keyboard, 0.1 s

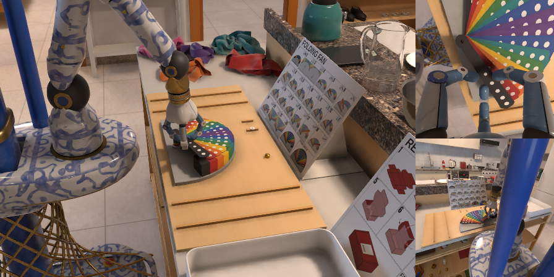R -75 697 1116, 6 99 9, 89 -1 -46, 25, tips 0 -20 132, 21 12 134, -16 7 132. Base. Camera 1573, -1 52 85, 100 2 0

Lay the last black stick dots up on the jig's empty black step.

> f1 x15
